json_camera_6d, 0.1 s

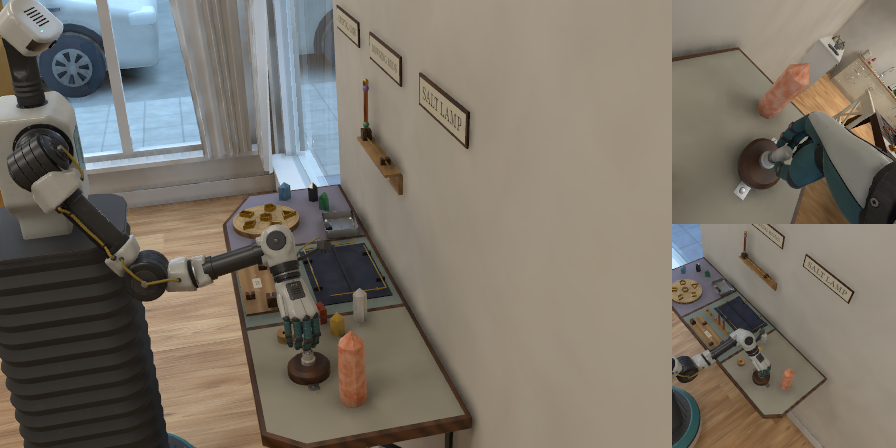R -63 252 1663, 5 90 44, 40 39 -83, 20, tips 12 30 123, 22 64 125, 3 66 125, -13 59 122, -28 62 109. Base. Camera 1049, -4 -89 -44
{"arm": {"position": [-0.063, 0.252, 1.663], "rotation": [0.917, -0.212, 0.337, 0.396, 0.388, -0.833], "gripper": 0.020, "thumb": [0.012, 0.030, 0.123], "index": [0.022, 0.064, 0.125], "middle": [0.003, 0.066, 0.125], "ring": [-0.013, 0.059, 0.122], "little": [-0.028, 0.062, 0.109]}, "base": [0.000, 0.000, 0.000]}

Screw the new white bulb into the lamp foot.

{"arm": {"position": [-0.064, 0.250, 1.661], "rotation": [0.916, -0.211, 0.342, 0.399, 0.391, -0.829], "gripper": 0.068, "thumb": [0.012, 0.000, 0.123], "index": [0.022, 0.097, 0.124], "middle": [0.004, 0.090, 0.125], "ring": [-0.013, 0.088, 0.122], "little": [-0.029, 0.091, 0.109]}, "base": [0.000, 0.000, 0.000]}
